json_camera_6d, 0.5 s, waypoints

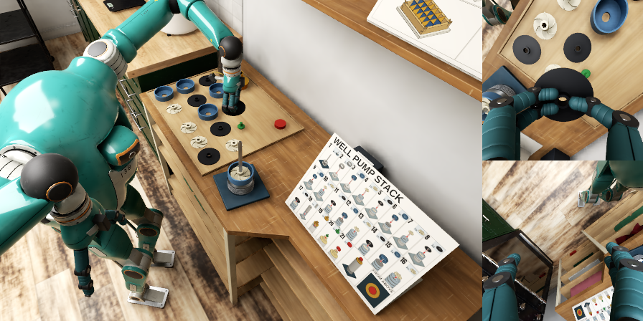R -273 181 635, 1 67 75, 10 -74 66, 126, tips 0 -75 146, 12 74 147, -12 74 147. L -27 -195 1168, 2 66 75, 33 -71 62, 13, tips 0 17 129, 12 -14 131, -12 -12 131. Base. Camera 1730, -1 -66 -75
{"right": {"position": [-0.273, 0.181, 0.635], "rotation": [-0.995, -0.074, 0.073, 0.104, -0.743, 0.661], "gripper": 0.126, "thumb": [0.000, -0.075, 0.146], "index": [0.012, 0.074, 0.147], "middle": [-0.012, 0.074, 0.147]}, "left": {"position": [-0.027, -0.195, 1.168], "rotation": [-0.945, -0.234, 0.228, 0.326, -0.715, 0.619], "gripper": 0.013, "thumb": [0.000, 0.017, 0.129], "index": [0.012, -0.014, 0.131], "middle": [-0.012, -0.012, 0.131]}, "base": [0.000, 0.000, 0.000]}

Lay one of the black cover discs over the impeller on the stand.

{"right": {"position": [-0.273, 0.181, 0.635], "rotation": [-0.995, -0.074, 0.074, 0.104, -0.744, 0.660], "gripper": 0.126, "thumb": [0.000, -0.075, 0.146], "index": [0.012, 0.074, 0.147], "middle": [-0.012, 0.074, 0.147]}, "left": {"position": [-0.011, -0.114, 0.996], "rotation": [-0.762, -0.478, 0.437, 0.647, -0.574, 0.501], "gripper": 0.000, "thumb": [0.000, 0.014, 0.128], "index": [0.012, -0.010, 0.129], "middle": [-0.012, -0.008, 0.129]}, "base": [0.000, 0.000, 0.000]}
